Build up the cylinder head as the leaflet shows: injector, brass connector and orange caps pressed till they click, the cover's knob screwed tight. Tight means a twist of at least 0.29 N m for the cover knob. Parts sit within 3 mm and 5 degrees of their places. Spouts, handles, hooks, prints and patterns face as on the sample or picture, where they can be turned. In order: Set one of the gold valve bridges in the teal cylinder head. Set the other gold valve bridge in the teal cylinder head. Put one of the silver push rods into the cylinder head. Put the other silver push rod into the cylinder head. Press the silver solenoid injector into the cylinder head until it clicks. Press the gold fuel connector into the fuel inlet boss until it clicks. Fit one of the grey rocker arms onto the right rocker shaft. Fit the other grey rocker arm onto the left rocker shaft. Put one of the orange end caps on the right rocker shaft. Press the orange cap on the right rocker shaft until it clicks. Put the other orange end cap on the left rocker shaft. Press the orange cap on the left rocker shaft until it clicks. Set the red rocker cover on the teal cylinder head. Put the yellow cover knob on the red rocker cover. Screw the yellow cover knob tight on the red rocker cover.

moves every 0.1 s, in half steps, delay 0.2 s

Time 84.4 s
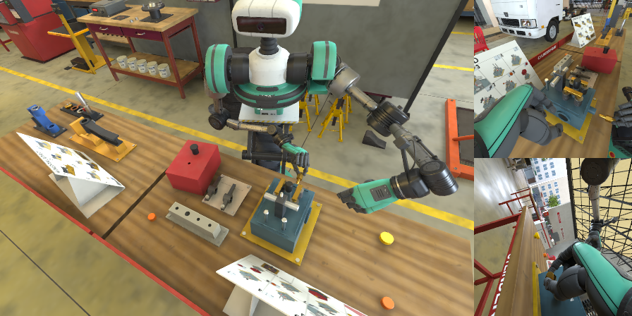C547 R551693403502566425574448457003t517534624i517558625m507545562r490543556l478542550e460685496 L569651349481584551594500535012t515472624i515434626m506457574r490460566l478461560e617633409

R498502499487502508500
R499500497484502509500
R499500497487502508500
R500500500492502506500
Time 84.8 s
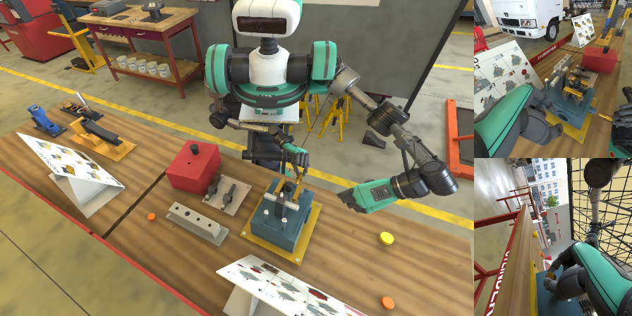C547 R550693403497559419576449460003t517534624i517558625m507545562r490543556l478542550e462685498 L569651349481584551594500535012t515472624i515434626m506457574r490460566l478461560e617633409

R500500500495500502500
Rt500516494
hold
hold
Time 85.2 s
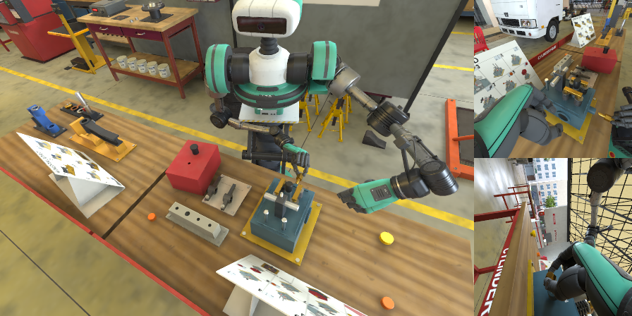C547 R550693402496556417577449462003t517534624i517558625m507545562r490543556l478542550e462685499 L569651349481584551594500535012t515472624i515434626m506457574r490460566l478461560e617633409

R496498494499500502500
R491498488
R490498486
R493500489
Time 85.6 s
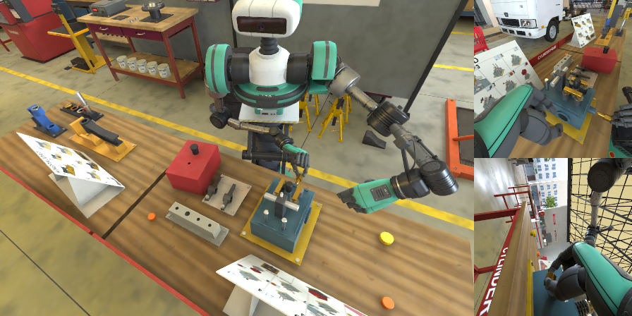C547 R550693402495555417577449462003t516534623i517558625m507545562r490543556l478542550e462685498 L569651349481584551594500535012t515472624i515434626m506457574r490460566l478461560e617633409

R494500492
R494500492
R496498494
hold
